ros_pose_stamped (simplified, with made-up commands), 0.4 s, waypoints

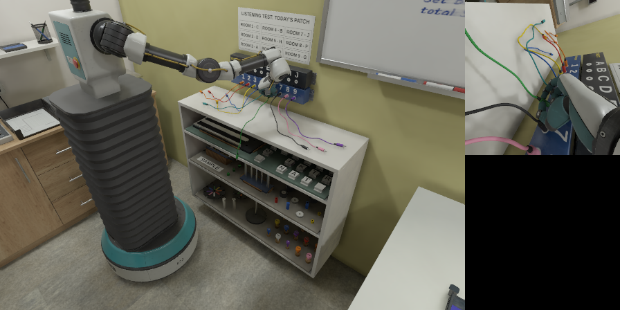R 602 -422 946, 53 -1 -85, -10 99 -7, 0, tips 18 38 106, 19 57 109, 7 45 62, -10 43 56, -22 42 51. Base. Camera -492 -1199 1549, 59 56 -58, 68 -73 -3
pose: {position: {x: 0.6024, y: -0.4216, z: 0.9456}, orientation: {x: -0.056, y: 0.959, z: -0.020, w: 0.278}}
gripper: {position: 0.0000}
thumb: {thumb_x: 0.0177, thumb_y: 0.0380, thumb_z: 0.1058}
index: {index_x: 0.0194, index_y: 0.0573, index_z: 0.1086}
middle: {middle_x: 0.0065, middle_y: 0.0453, middle_z: 0.0623}
ring: {ring_x: -0.0099, ring_y: 0.0430, ring_z: 0.0560}
little: {little_x: -0.0218, little_y: 0.0419, little_z: 0.0509}
base: {forward: 0.0000, left: 0.0000, turn_left: 0.000}

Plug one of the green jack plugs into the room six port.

pose: {position: {x: 0.6066, y: -0.4248, z: 0.9457}, orientation: {x: -0.050, y: 0.959, z: -0.020, w: 0.278}}
thumb: {thumb_x: 0.0202, thumb_y: 0.0571, thumb_z: 0.0922}
index: {index_x: 0.0229, index_y: 0.0354, index_z: 0.0932}
middle: {middle_x: 0.0065, middle_y: 0.0453, middle_z: 0.0624}
ring: {ring_x: -0.0101, ring_y: 0.0436, ring_z: 0.0552}
little: {little_x: -0.0221, little_y: 0.0418, little_z: 0.0510}
base: {forward: 0.0000, left: 0.0001, turn_left: 0.000}
